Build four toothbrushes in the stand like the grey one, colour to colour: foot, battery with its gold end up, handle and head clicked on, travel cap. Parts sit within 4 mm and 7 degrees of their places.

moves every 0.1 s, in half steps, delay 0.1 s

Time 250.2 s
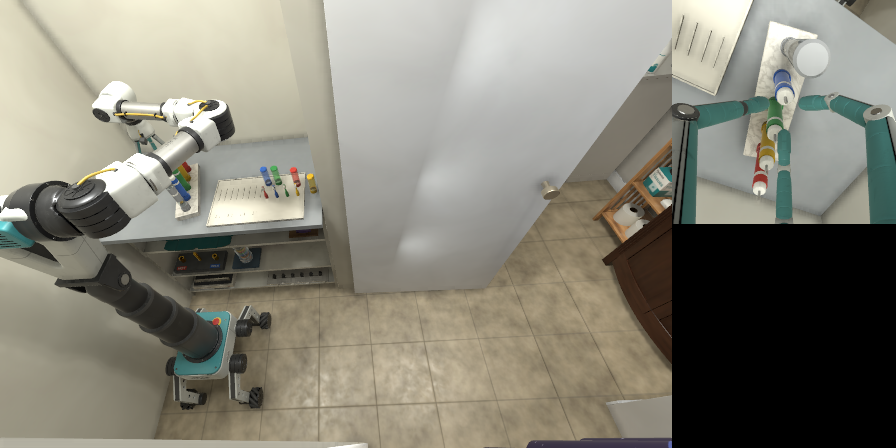C554 R305699473496600499400496500037t500475700i521512699m479513699e394631438

hold
hold
R499498498500500500500
hold
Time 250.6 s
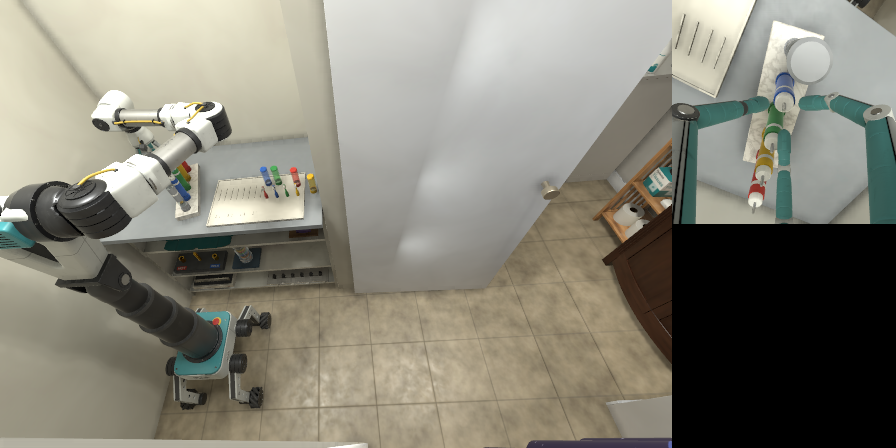C554 R305704472500600500400500499037t500475700i521512699m479513699e391633440

hold
R495508498
R496522500498502501500
R496536500
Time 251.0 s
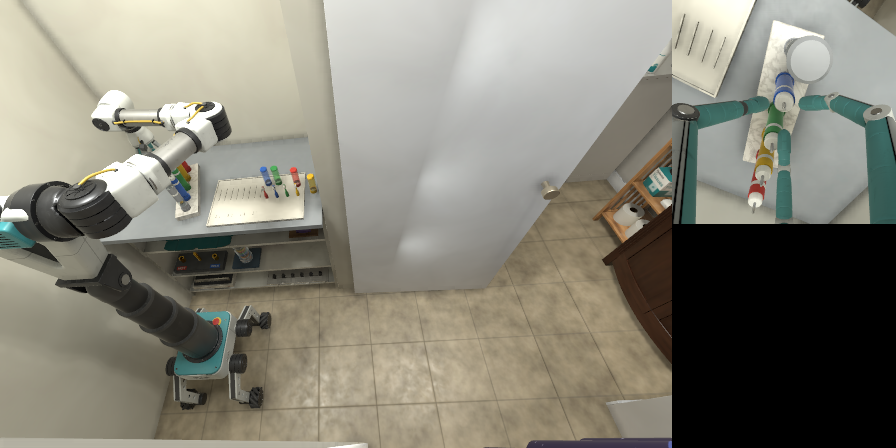C554 R304705472500600500400500499037t500475700i521512699m479513699e390633440

R496540500
R497540499
R497538497
R498530496
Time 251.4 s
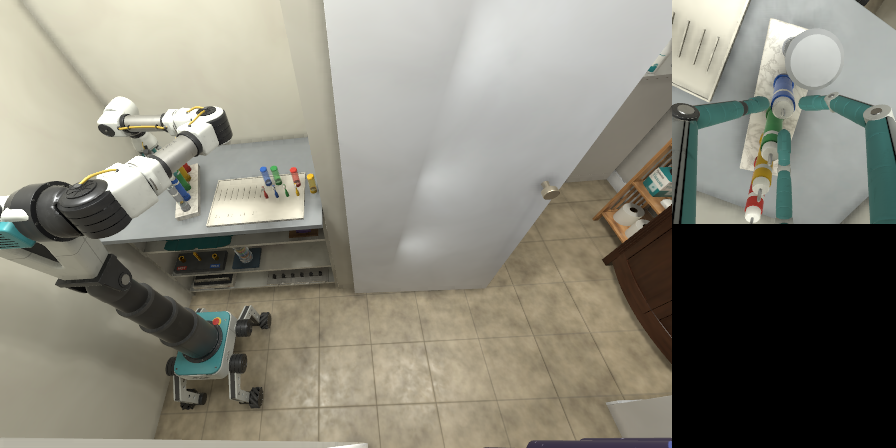C554 R304712473499600499400499500037t500475700i521512699m479513699e389638440

hold
hold
hold
Rt500501500
R497498499t500505500i496498500m504497500
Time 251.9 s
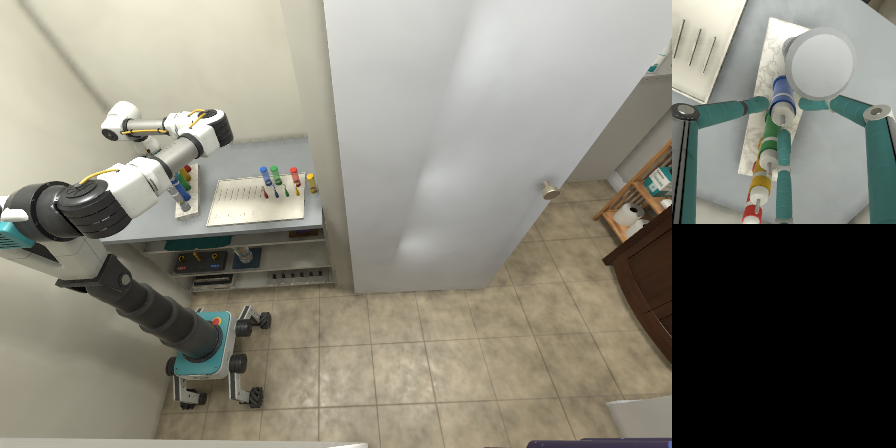C554 R304715473499600499400499500037t500476700i521512699m479513699e390639440

Rt500505500
Rt500505500i496498500m504498500
Rt500505500i496498500m504498500
Rt500505500i496498500m504498500
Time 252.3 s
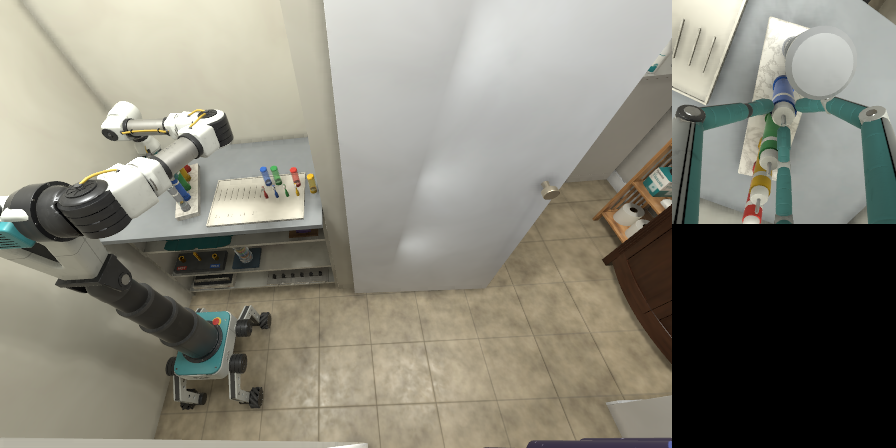C554 R304715473499600499400499500026t500481700i517510699m483510699e389639440

Rt500505500i496498500m504498500
Rt500510497i488493496m512493496
Rt500527488i467480483m534480483
Rt500542478i449470466m552470466
Rt500544476i445467461m555467461
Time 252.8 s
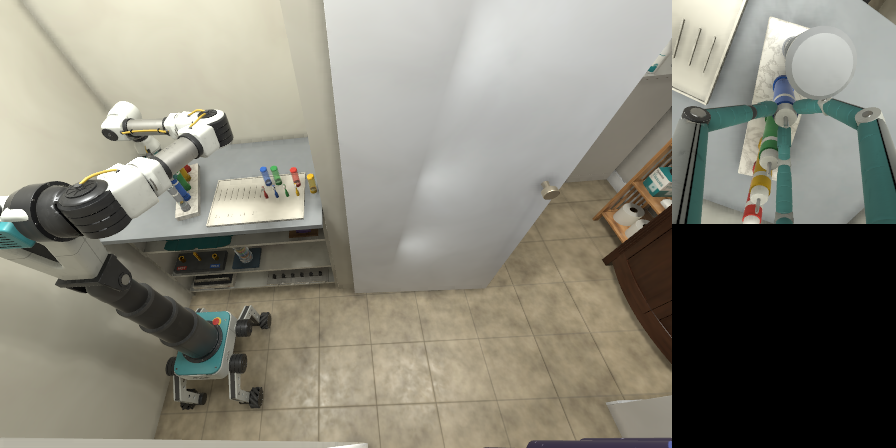C554 R304715473499600499400499500018t500487698i514509699m486509699e389639440

Rt500542477m555467461
Rt500541478
hold
Ri445467462
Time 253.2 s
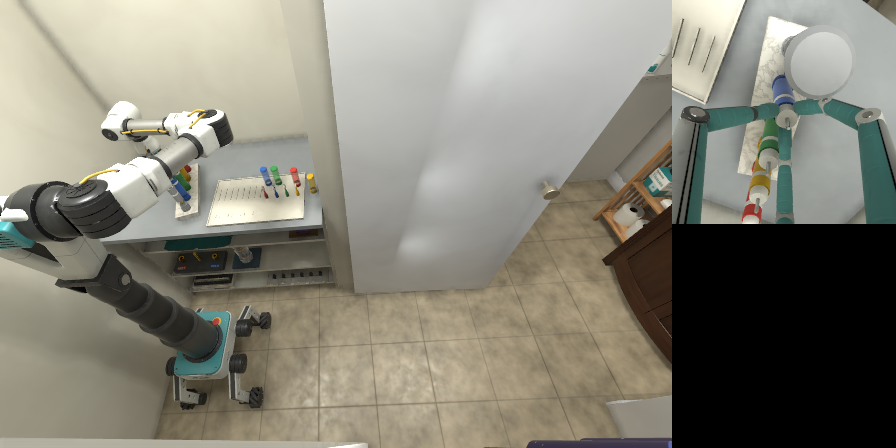C554 R304715473499600499400499500017t500489697i514509699m486509699e390639440

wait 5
R501500497
Rt500540479i445467461m556467461
hold
R499498498
hold
hold
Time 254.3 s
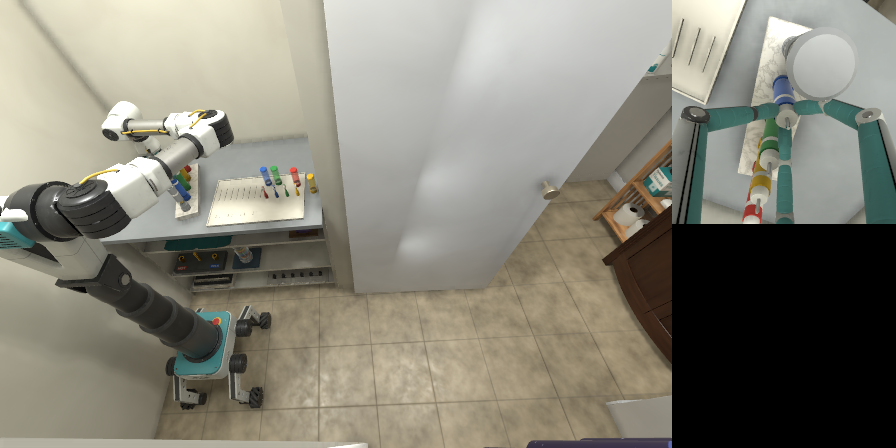C554 R304715473499600499400499500017t500488697i514510699m486509699e390639439

R499508498
R499518498
R499526498t500540480i445468462m556468461
R500534496
R501542497t500542478i446467463m555467462
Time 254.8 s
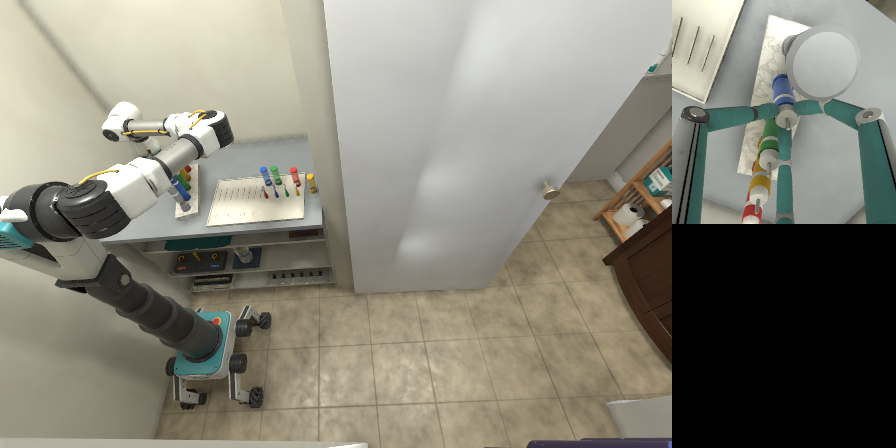C554 R304715473498600500400498500017t500489697i514510699m486509699e390640439

R501550497
hold
R502550495
R502550495
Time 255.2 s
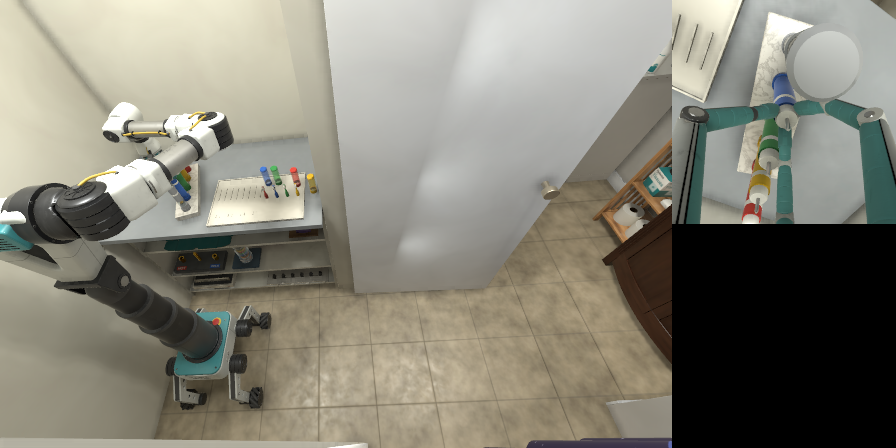C554 R304715473498600501400498500018t500489697i514510698m486509699e390641439

hold
hold
R502536495
R503524497
R501510497
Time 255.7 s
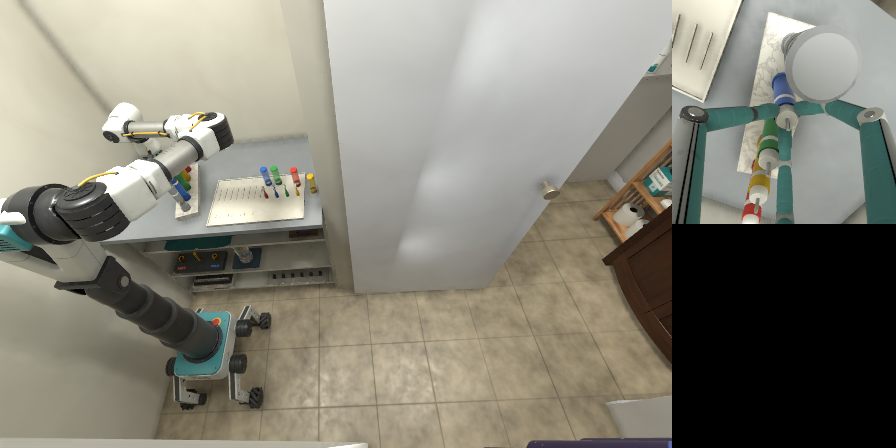C554 R304715473498600501400498500018t500489697i514510698m486509698e390641439

R500500496
R500498496
hold
hold
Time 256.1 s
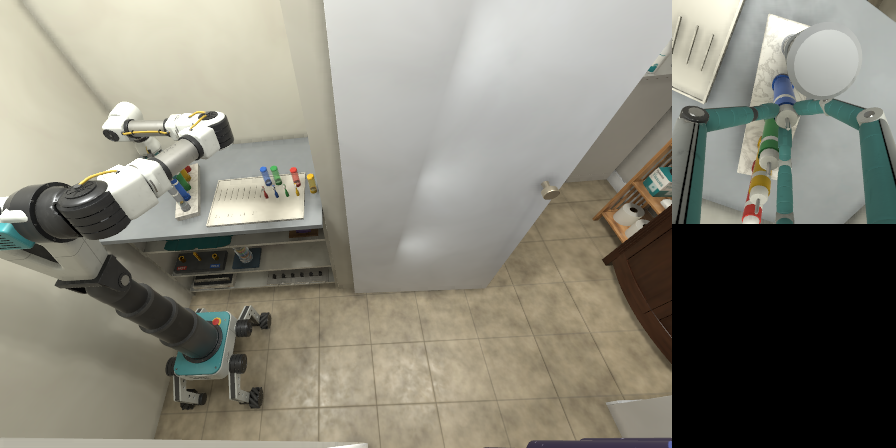C554 R304715473498600500400498500018t500489697i514510698m486509699e390640439

hold
Rt500522491i470482486m530482486
Rt500500499i500500501m500500501
Rt500499500i501500500m499500500
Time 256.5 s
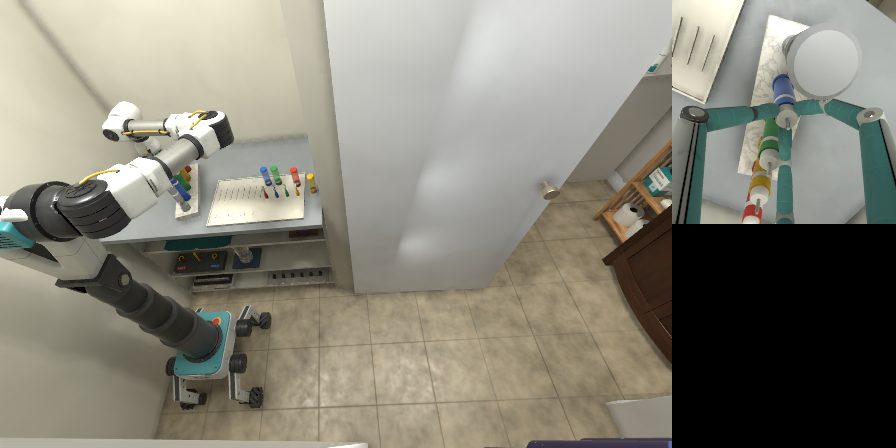C554 R304715473499600500400499500018t500488697i514510698m486510699e390640439

R498500496t500499500i501501500m499501500
Rt500499500i501501500m499501500
Rt500498500i502501500m498501500
Rt500493501i505502500m495502500
Rt500492501i505502500m494502500
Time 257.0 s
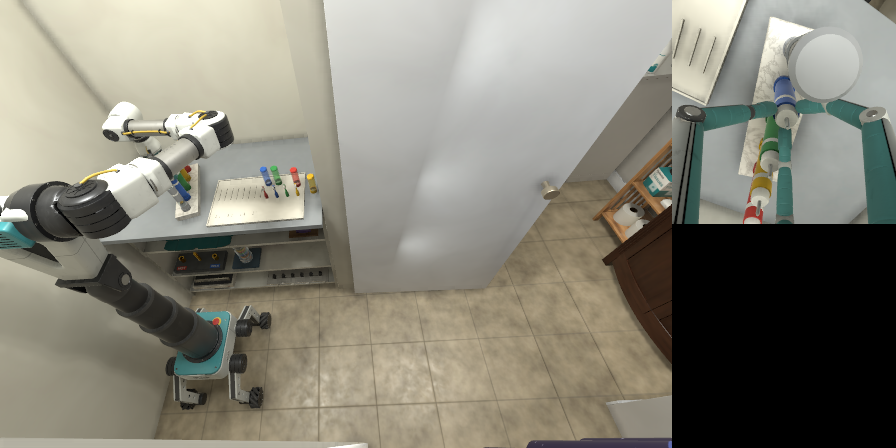C554 R304715473499600499400499500025t500484697i517511699m483511699e390640439

Rt500494501i503501500m497501500
Rt500497501
Rt500498501
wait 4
R497498497
hold
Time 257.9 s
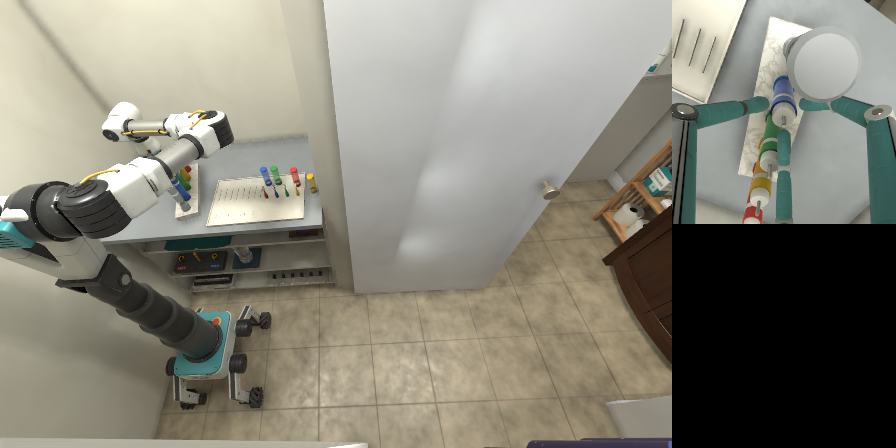C554 R304715473499600499400499500037t500475699i521513699m478513699e390640439

hold
R497466497e503476503
R499434498
R513398499502510499500
R531386497500520500500
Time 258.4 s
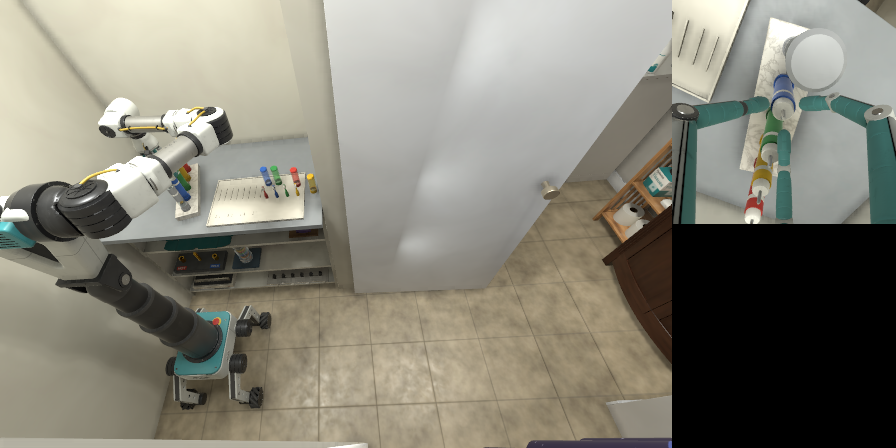C554 R304709473499600500400499500037t500475699i521513699m478513699e390637440

R566398495500532500500
R598424494500540500500
R624458493500546500500
R637482494499550498500
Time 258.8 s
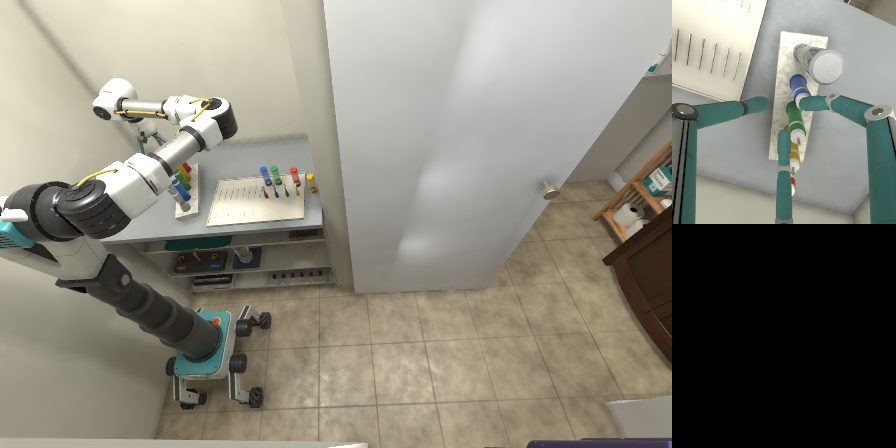C554 R318693472499600500402499521037t500475699i521513699m478513699e402629434

R639504493499554498500e602494424
R639518493499556498500
R637528494499558498500
R636538492499558498500
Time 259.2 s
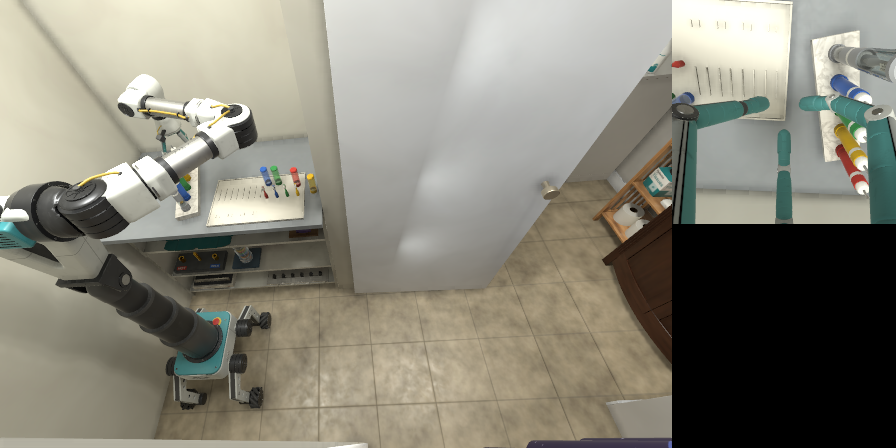C554 R342695472499600500414500551037t500475699i521513699m478513699e418628421

R633544494500558500500
R630550493500556500500
R631554495502554499500
R628560494501552497500
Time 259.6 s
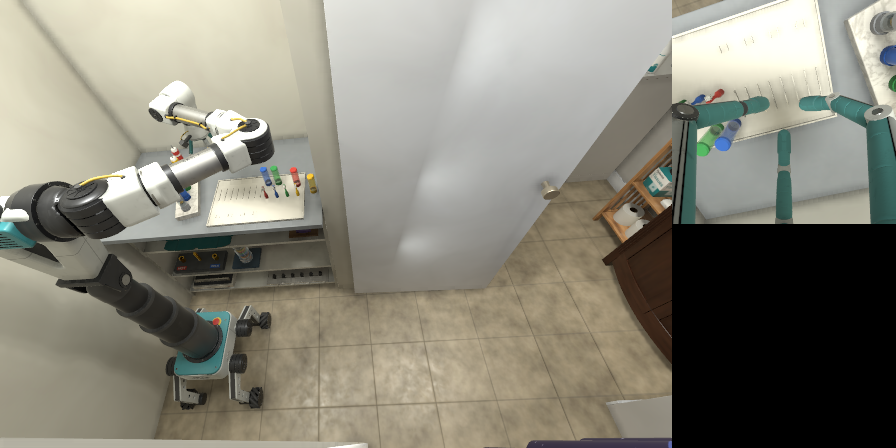C554 R361702471499600500432500573037t500475699i521513699m478513699e428631411

R625566495501550497500
R620572495499546498500e539504430
R614580496500540500500e532508438
R604586493500530500500e525508447
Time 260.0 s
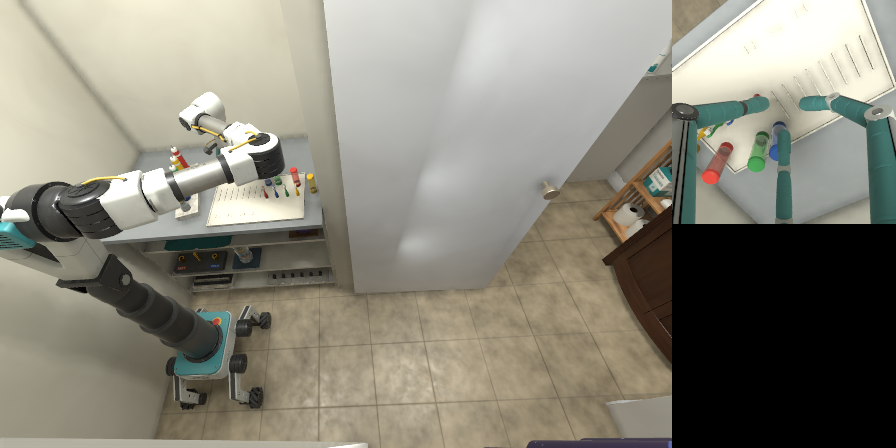C554 R382714471500600500455500589037t500475699i521513699m478513699e435633398

R578586494502520499500
R552578494
R525552498
hold
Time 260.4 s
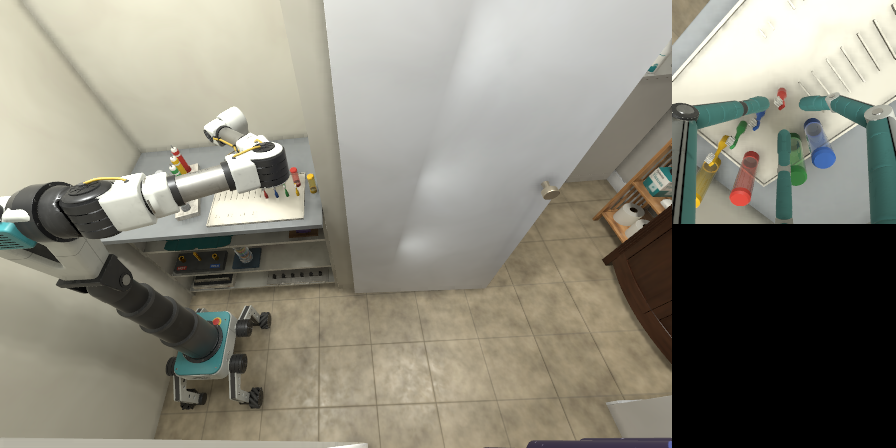C554 R396729470500600500465500594037t500475699i521513699m478513699e438636391

hold
R497500497
hold
hold
R496518500t500504500i497498500m503498500
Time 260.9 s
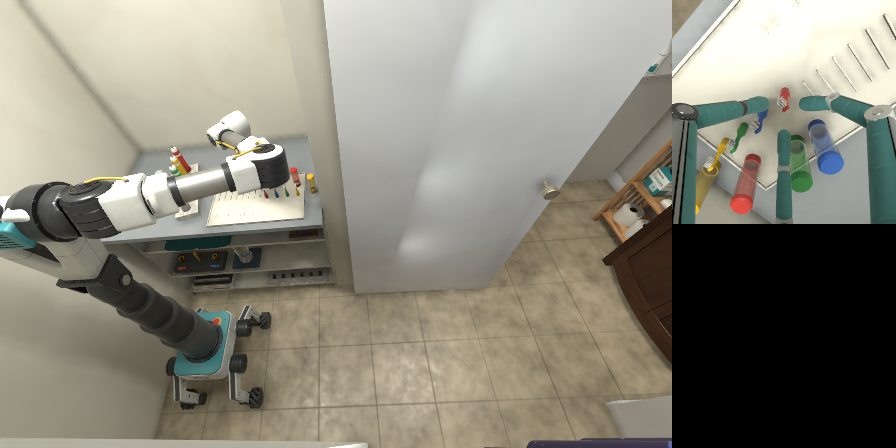C554 R396730470500600500465500594037t500475699i521513699m478513699e438636391

R496542500
R496564500t500501500i500499500m501499500
R498570501t500505498i494496498m507496498
R497564499t500501500i499499500m501499500
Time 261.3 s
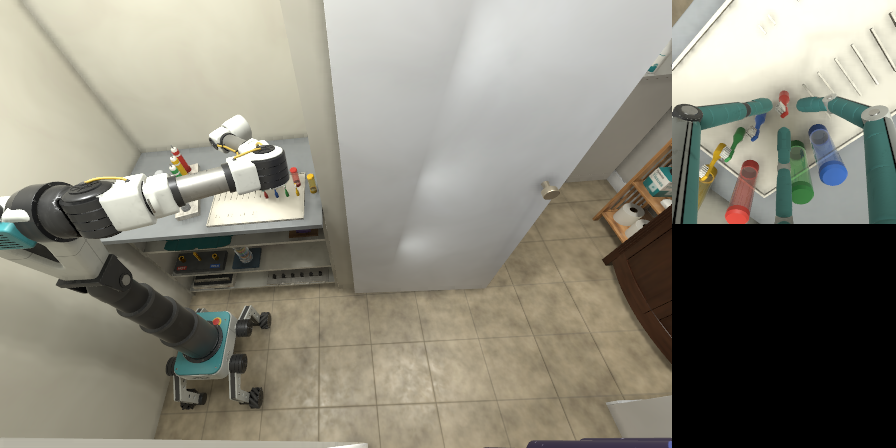C554 R396737470500600500465500594031t500479699i519511699m481511699e437639393

R499550498t500504499i495497499m505497499
R497530497t500509498i489494497m511494497
Rt500498501i502501501m498501501
hold
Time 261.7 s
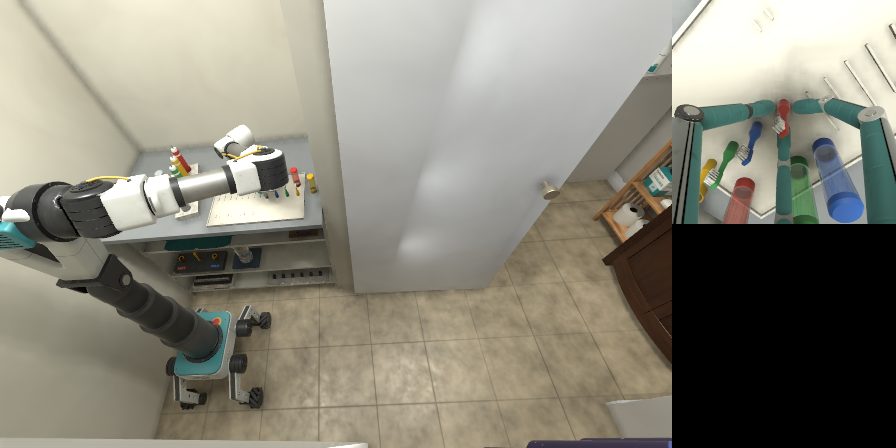C554 R396746470500600500465500594011t500487697i510506697m490506697e436642394

Rt500493502m491505503
R499498498m497502501
hold
hold
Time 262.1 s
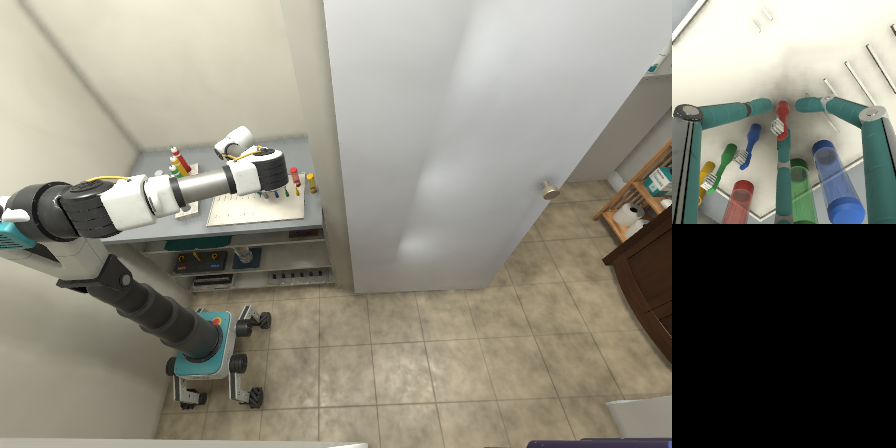C554 R396746470500600500465500594029t500479699i518510699m482511700e436642394

hold
hold
Rt500505500i496498500m505497499
hold
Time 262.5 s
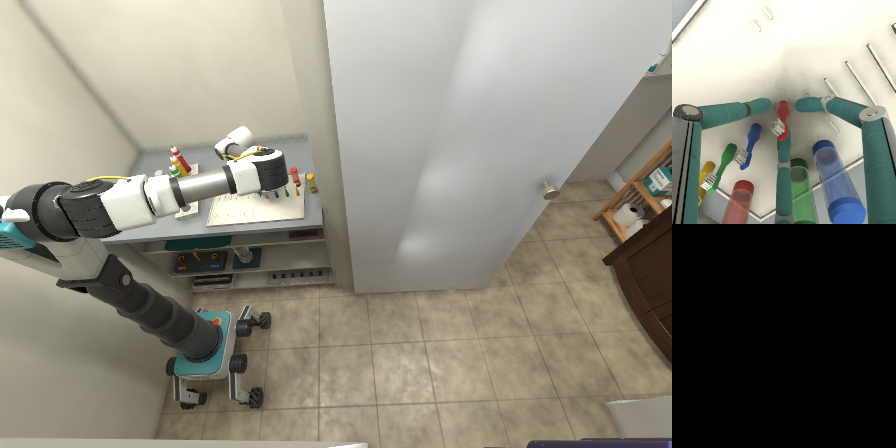C554 R396746470500600500465500594029t500479699i518510699m482511700e436642394

Rt500505500i496498500m505497500
Rt500505500i496498500m504498500
Rt500505500i496498500m504498500
Rt500505500i496498500m504498500
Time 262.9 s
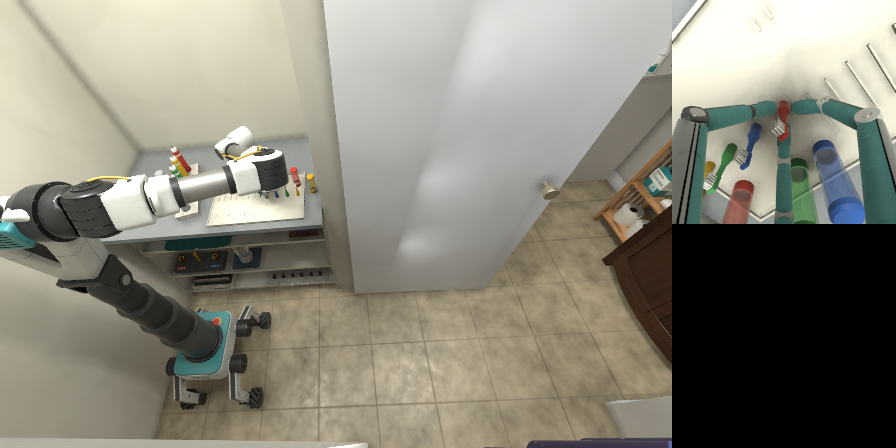C554 R396746470500600500465500594015t500487699i512507699m488507699e436642394

Rt500501500i496498500m504498500
Ri501500500m499500500
Rt500507498i494496498m507495497
Rt500514495i486492494m515491493
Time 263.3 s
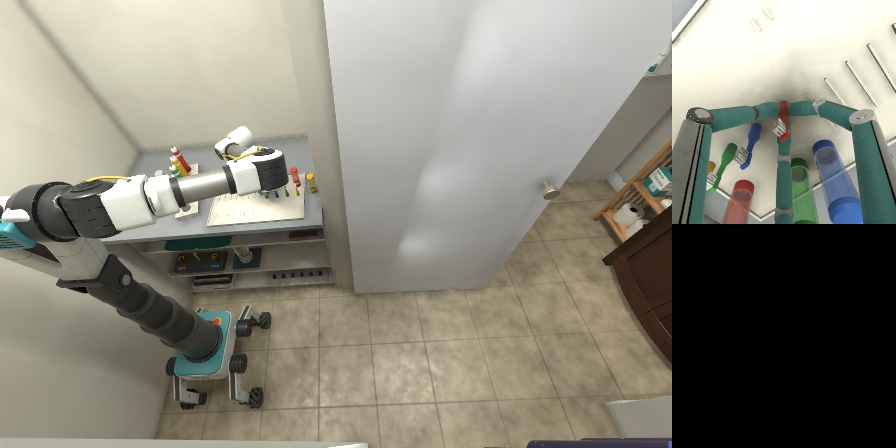C554 R396746470500600500465500594012t500488700i511506700m489506700e436642394

Rt500518493i479488491m521488490
hold
Rt500515494
Rt500513496i484490493m517489493
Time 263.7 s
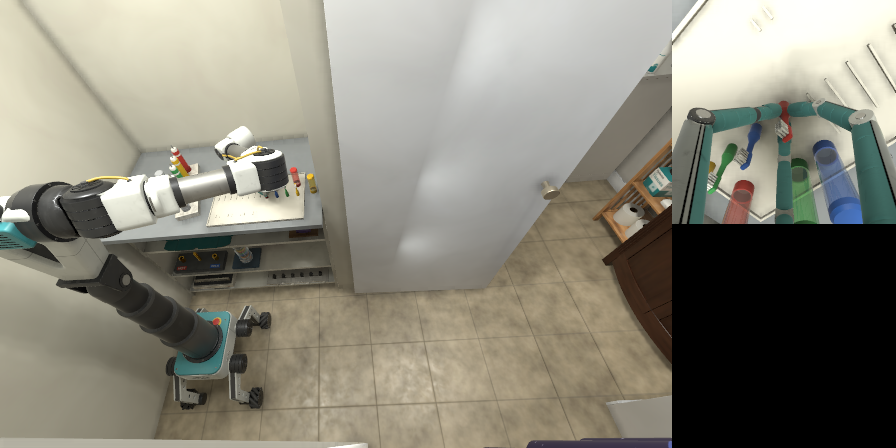C554 R396746470500600500465500594008t500491699i509506699m491506699e436642394

Rt500510496i487492494m514491494
hold
hold
R497470497
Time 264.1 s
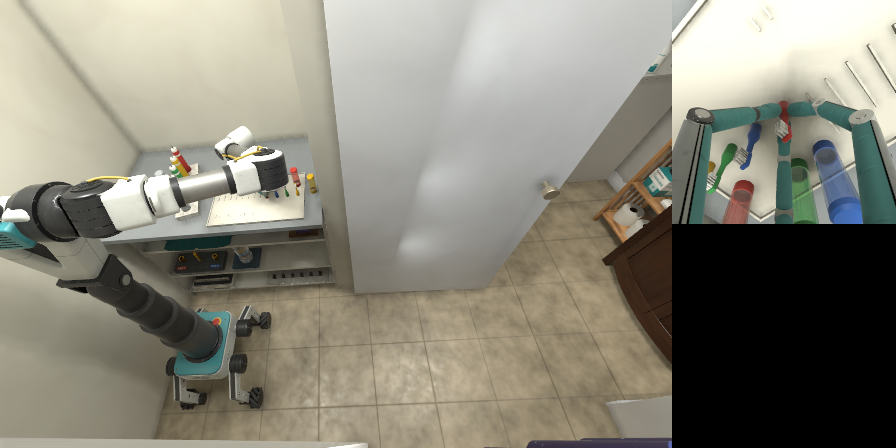C554 R396746470500600500465500594009t500490699i509505699m490506699e436642394

R493442499500496500500
R474412505500484500500
R449400514498470501500
R423398523498456501500e485474540
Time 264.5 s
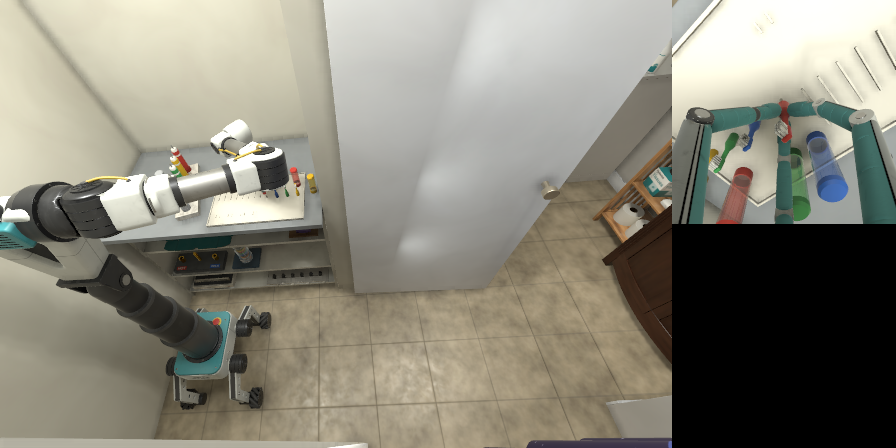C554 R393735471500600500459499591009t500490699i509506699m490506699e437639394

R404404531498448501500
R395414534498442501500
R388420539498438501500
R384426540498434501500
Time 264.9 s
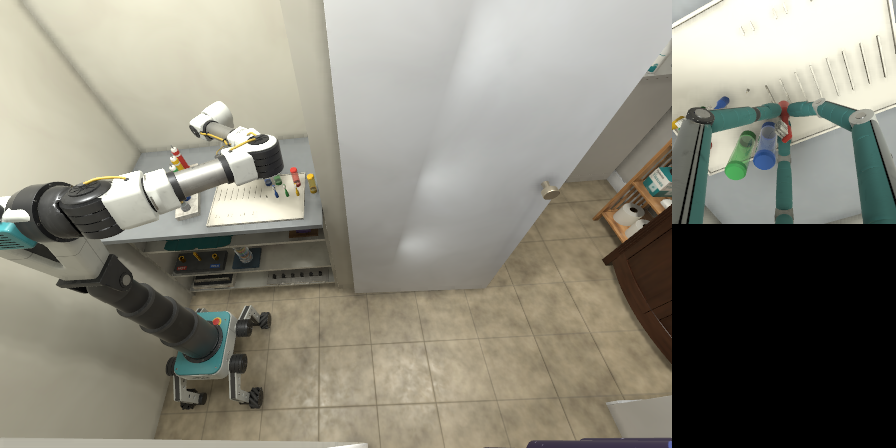C554 R377720477499600499433500574009t500490699i509506699m490506699e431636404

R383430543500430500500
R382436544500428500500
R381438546501428502500e429480582
R379442549499428503500
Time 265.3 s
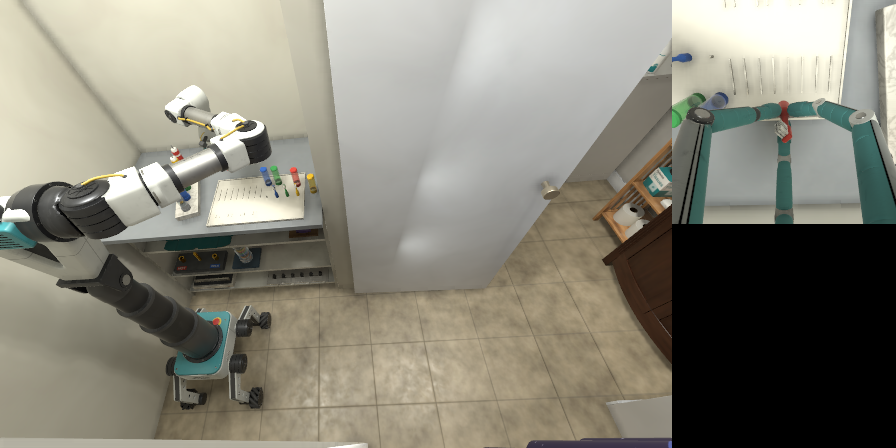C554 R360711484499600499411500546009t500490699i509506699m490506699e424634415

R378444552499426503500
R378448552499428503500
R379450553501428502500t500510497i486493494
R378452556501432502500
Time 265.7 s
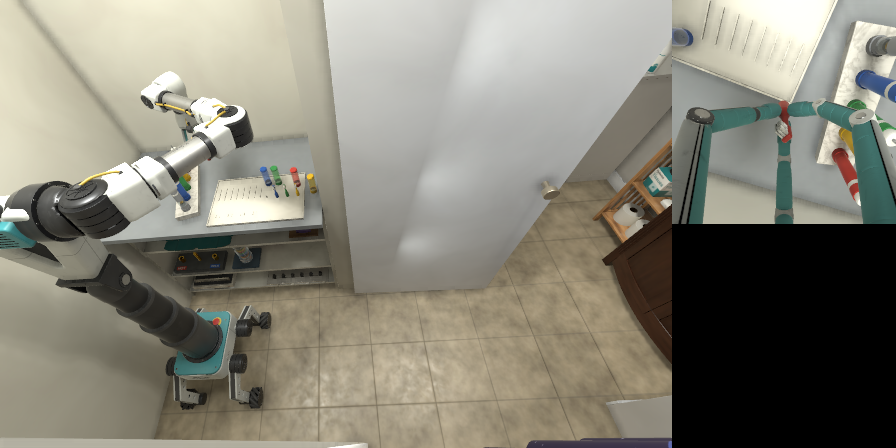C554 R338701494498600497400498501009t500490699i509506699m490506699e405630432

R379456558501434502500e390476564
R377462559501438502500
R378464560501442502500
R377470563501450502500
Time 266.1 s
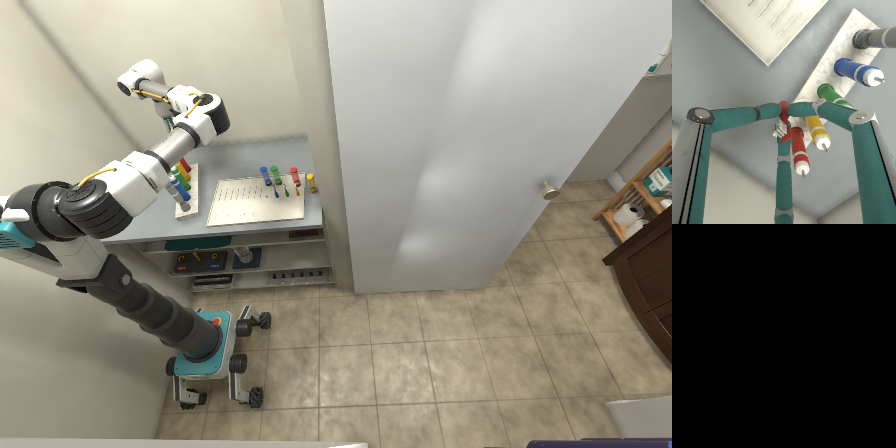C554 R318695504498600497406497465009t500490699i509506699m490506699e386627443

R378474565503458503500
R382488565503474501500
R390502562503486501500
R415518546t500512496i484492493m516490493
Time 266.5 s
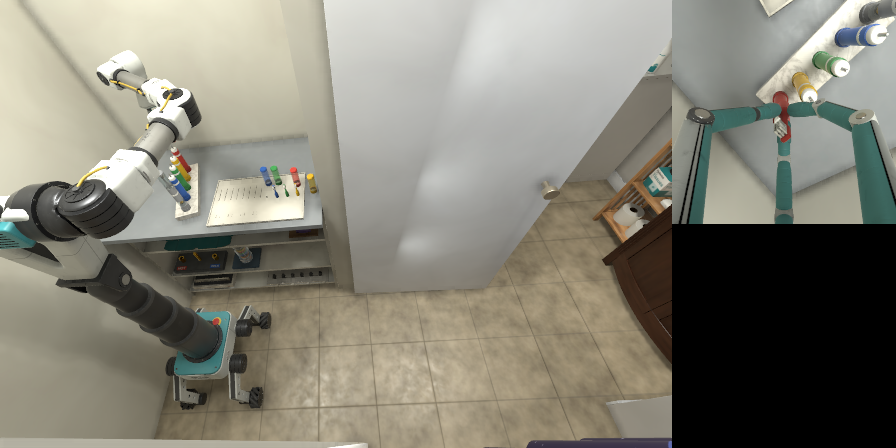C554 R301693514498600496414496449009t500490699i509506699m490506699e368625448

R445530529t500514495i482491492m518489492e423510504
R474526511t500515495i480489491m520488491e463508501
Rt500510497i487493494m514491494
R499504498
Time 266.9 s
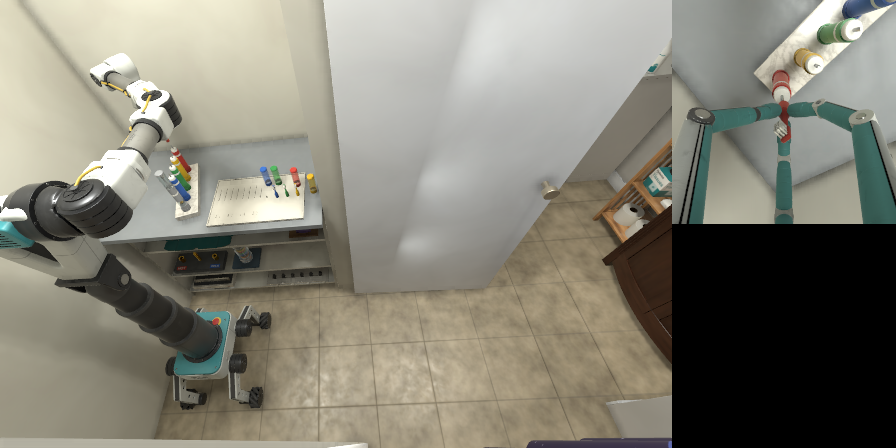C554 R292697519498600497415496448008t500490699i509506699m490506699e352626449

hold
hold
hold
R497508497504496500500
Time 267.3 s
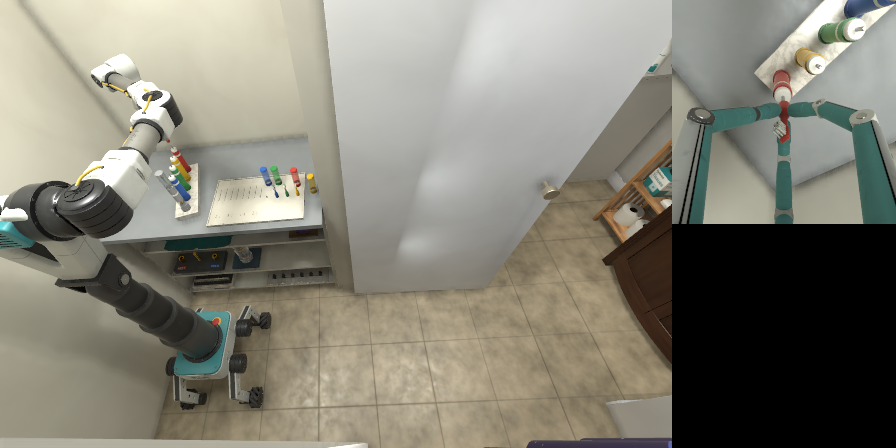C554 R292697519498600497415496448009t500490699i509506698m490505699e352626449

R496520495509492500500
R496528495
R498528496
R497524497
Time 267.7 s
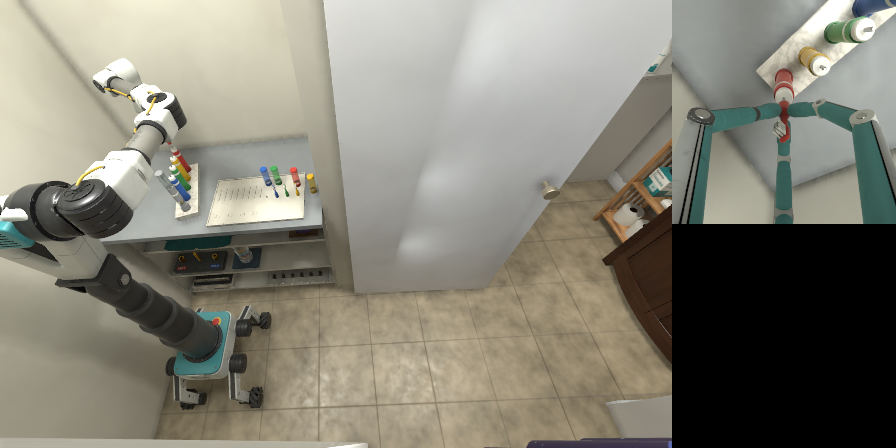C554 R292701519497600501417498445009t500490699i509506698m490505699e355629449

R497522497
R497516497
hold
hold
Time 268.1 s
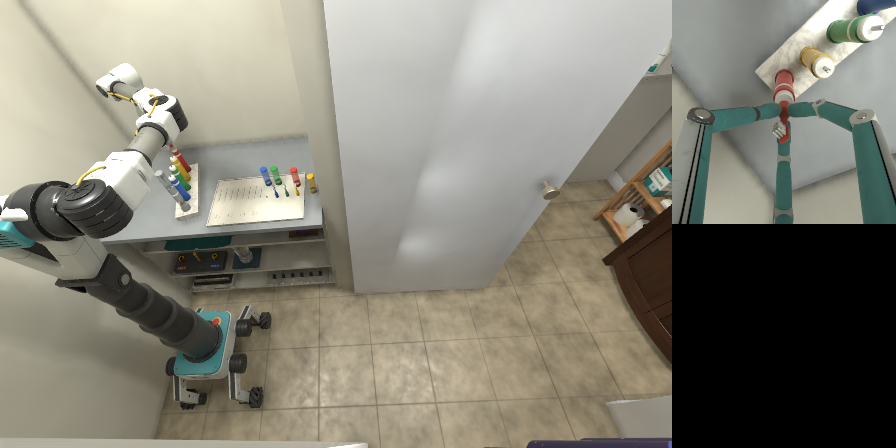C554 R292704519497600501417498445009t500490699i509506698m490505699e354631449

hold
R498510496i487492495m515492494
R498520496
R500526496t500511496i486492494m516492493
R498526496t500513495i483491493m518490492
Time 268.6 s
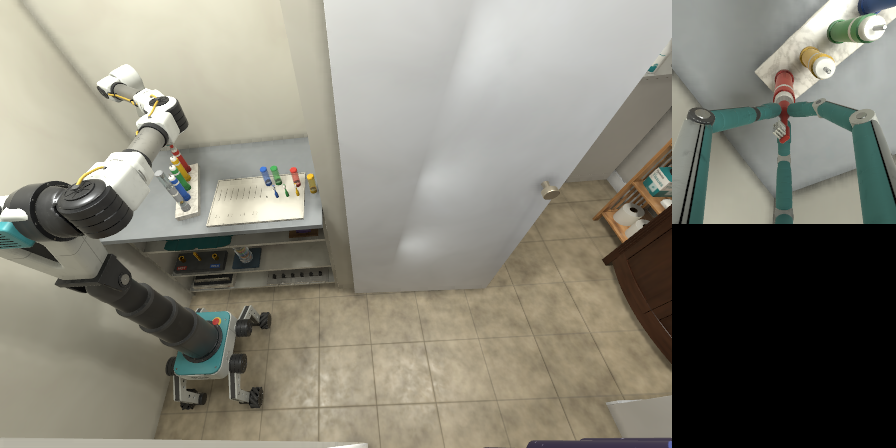C554 R292706519497600501417498445009t500490699i509505698m490506699e354632449

R500530496t500515495i481490492m519489492
R500530496t500515495i480489491m520488491
R500530496
R500526496t500516494i481489492
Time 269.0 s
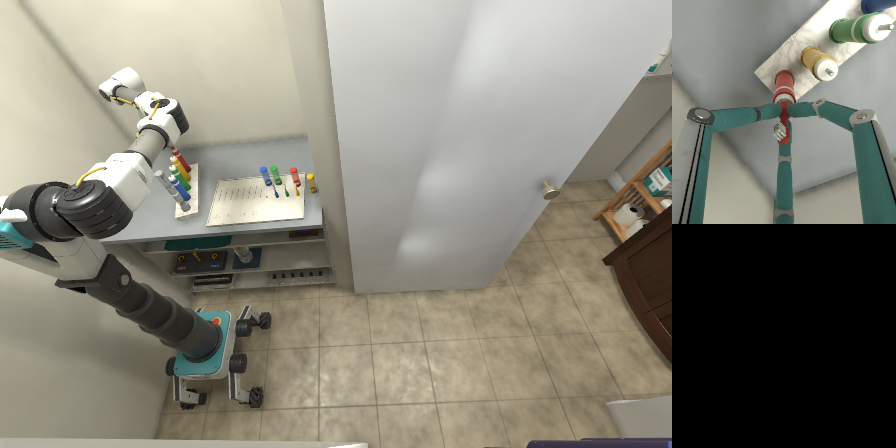C554 R292708519497600502417499445008t500490699i509506698m491506698e354633449

R499516498
R497504499
R497492499
R497484499
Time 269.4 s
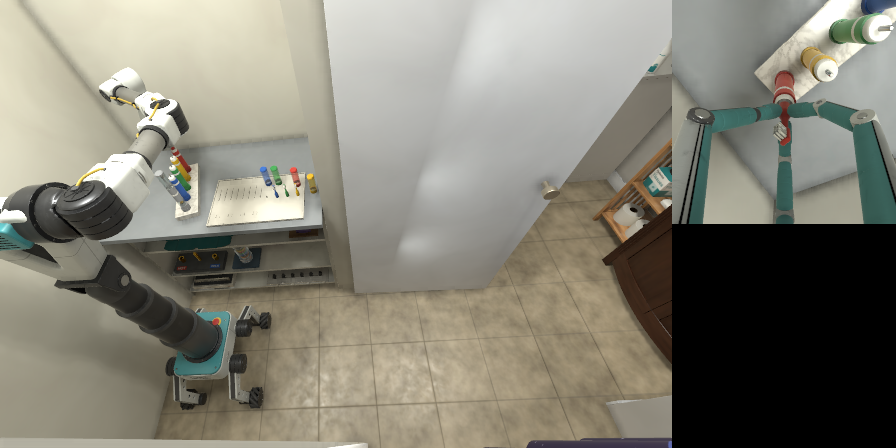C554 R292708519497600502417498445008t500491698i509506698m491507698e354633449

R497482497
Rt500513496i484490493m517489493
Rt500510497i487492495m514491495
hold
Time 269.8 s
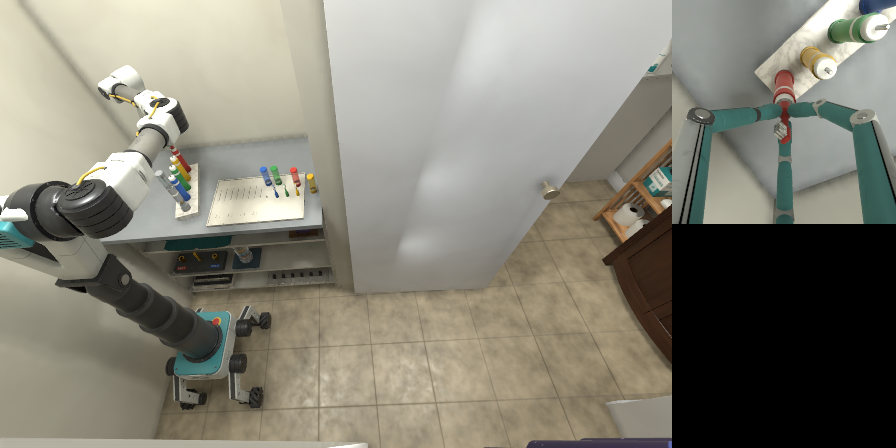C554 R291706519497600501417498445008t500491699i509506698m491507699e354632449

hold
Rm514491494
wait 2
R500496496
Re500494500
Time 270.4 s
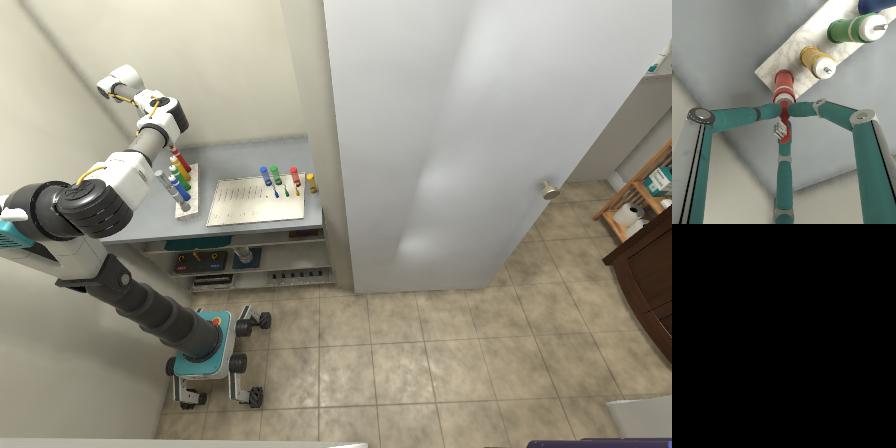C554 R292706519497600501417498445009t500490699i509506699m490506699e354632449

hold
hold
hold
R497496499
